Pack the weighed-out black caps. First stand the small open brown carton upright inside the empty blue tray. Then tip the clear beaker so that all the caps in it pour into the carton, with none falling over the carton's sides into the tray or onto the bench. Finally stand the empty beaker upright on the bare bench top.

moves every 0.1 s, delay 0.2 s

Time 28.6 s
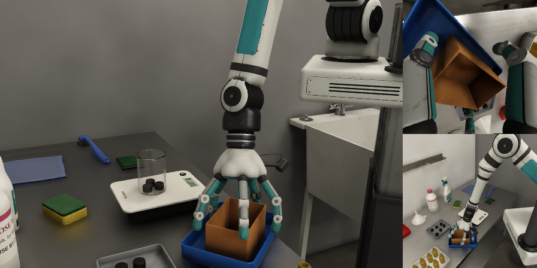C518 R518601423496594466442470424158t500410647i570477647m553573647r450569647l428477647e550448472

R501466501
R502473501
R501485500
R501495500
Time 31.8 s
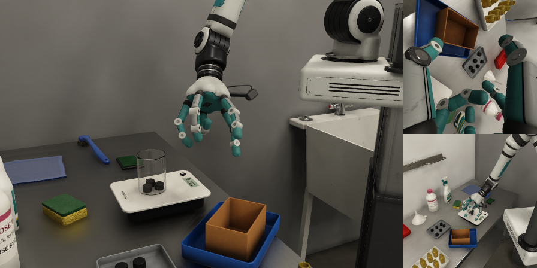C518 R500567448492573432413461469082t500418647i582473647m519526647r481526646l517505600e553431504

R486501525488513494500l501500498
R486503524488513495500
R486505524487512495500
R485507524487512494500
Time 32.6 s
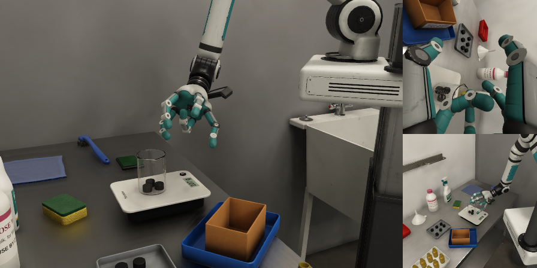C518 R486569469474547416404475516082t500418647i581473647m519526647r481526646l520507593e536444520

R485518525488512495500
R485519525488512495500
R486519523489511495500
R488517520492508496500
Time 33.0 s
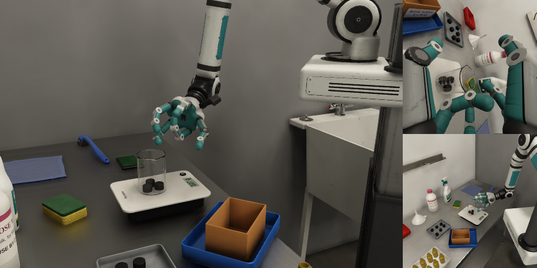C518 R478576479461533414408488537082t500418647i582473647m519526647r481526646l520507593e527456529

R491514516494506498500
R496507510497504499500
hold
hold
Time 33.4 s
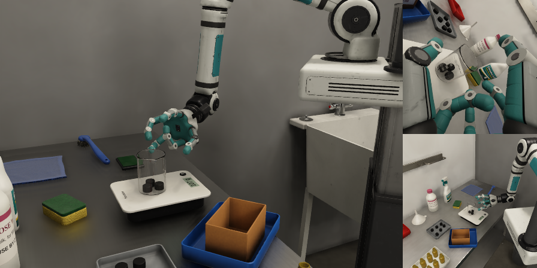C518 R472583488452524416413499549082t500418647i582473647m519526647r481526646l520507593e522468536

hold
R497504493t500499500
R492510485
R490514480
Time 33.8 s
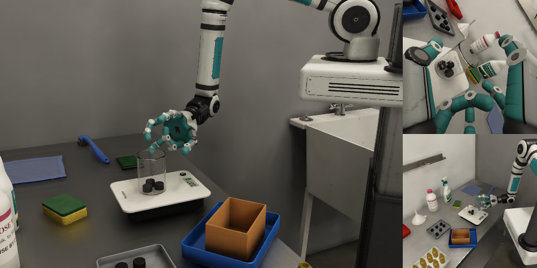C518 R472584489451524416414500551082t500418647i581473647m519526647r481526646l520507593e522469537

R490514479
R490512481
R492510484
R495508488
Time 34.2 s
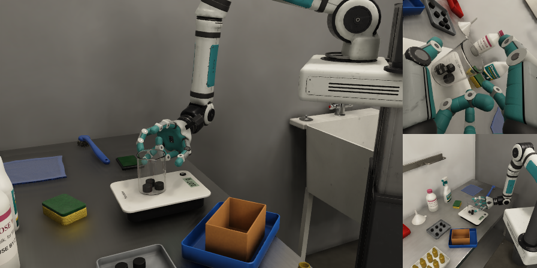C518 R467589481451524416414500551083t500417647i581473647m519526647r481526646l520507593e518474530

R496505491
R499503495
R500500499
hold
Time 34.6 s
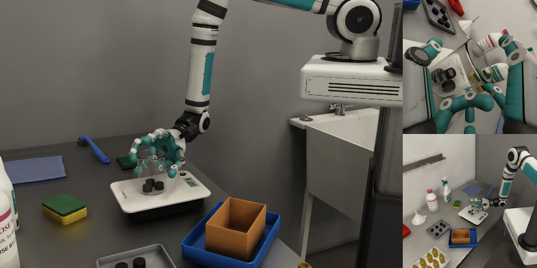C518 R464593475451524416414500551083t500417647i581473647m519526647r481526646l520507593e516479525

hold
Rt500511501m497495501r503495501
Rt500514501
Rt500514501m497495501r503495501
Rt500512499m496495501r504495501
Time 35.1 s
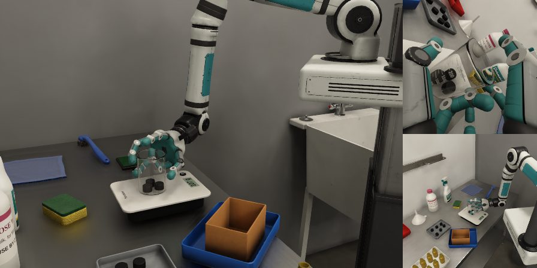C518 R464594474451524416414500551080t500420647i581473647m519526647r481525647l520507593e516479525

Rm496495501r504495501
Rt500508498m496495500r504495500
Rt500508498m496495500r504495500
Rt500509498m496495500
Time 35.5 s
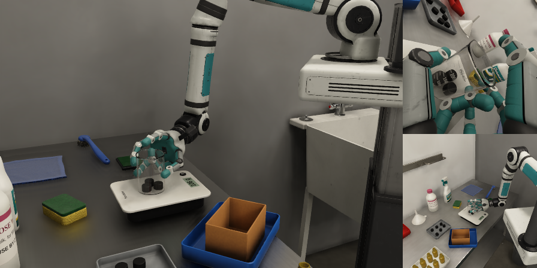C518 R464594474451524416414500551059t500436647i581473647m514520649r486520649l520507593e516479525

Rt500510499r503495500l499499501
Rt500511500m497495500l499498502
Rt500511501r502494500
Rt500511502m497494499l500497503
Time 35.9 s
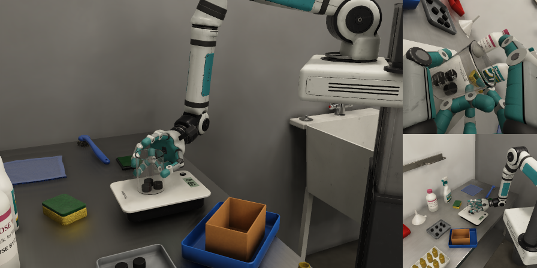C518 R464594474451524416414500551055t500438645i581473647m513518651r487519650l520507592e516479525

R501497501
R501489501
R501480500
R502474500
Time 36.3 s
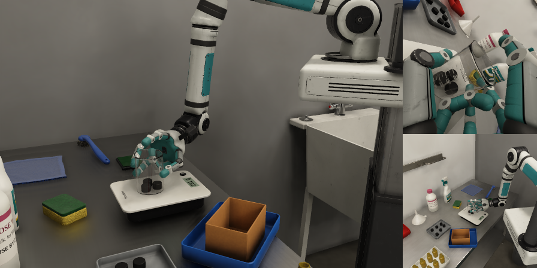C518 R464593474451524416414500551056t500439648i581473647m513519653r487520653l520505593e516479525

R502473500
R501482501
hold
hold
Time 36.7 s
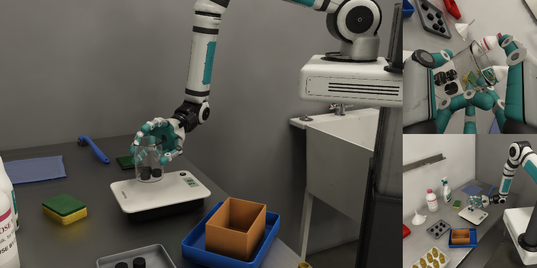C518 R464584474451524417414500551056t500439648i581473647m513519653r487520653l520505593e519470525

hold
R513494494501499496500
R526489487503498491500
R534485481505497487500
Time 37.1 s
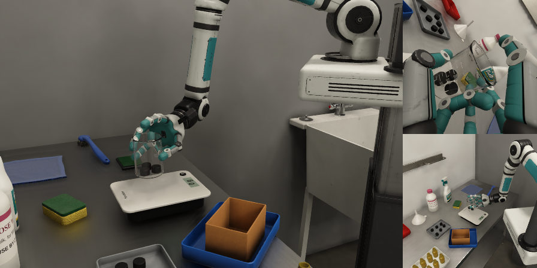C518 R463583474451524416414500551056t500439648i581473647m513519653r487520653l520505593e520469525

R538485479506497484500
R538487479506497483500
R535490480506497483500
R533493481507496483500
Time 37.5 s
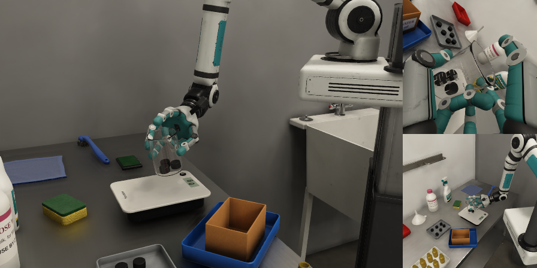C518 R477578467459538417413512548056t500439648i581473647m513519653r487520653l520505593e527455519

R533495482507496482500
R532498482506496482500
R531500482506496483500
R531502483507496483500
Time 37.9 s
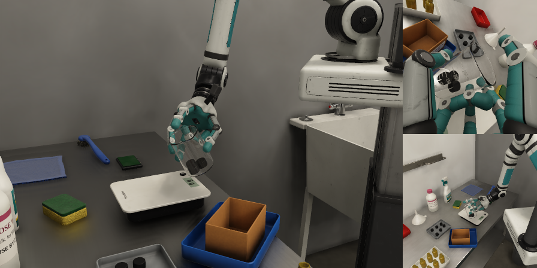C518 R492576458475555420417530546056t500440648i581473647m513519653r487520653l520505594e537444511

R531503483507497482500
R531506482507497482500
R531508481506496482500
R533511481506496482500
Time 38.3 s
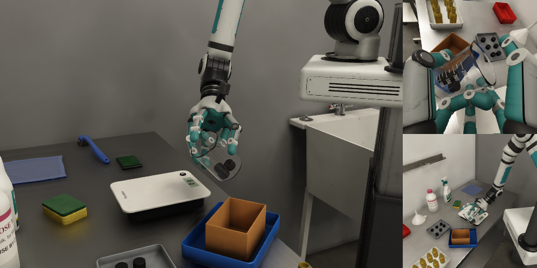C518 R505577451495567426424546546056t500440648i581473647m513519653r487520653l520504594e542440505

R534513481506497483500
R534515481506497484500
R532515482505497486500
R527513485504498489500
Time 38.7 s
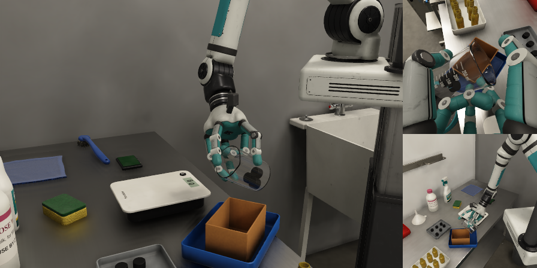C518 R520583442517572433436560548056t500440648i581473647m513519653r487520653l520505594e542442496

R522510489503499492500
R512505495501499495500
R505501499
R501499501500500500500
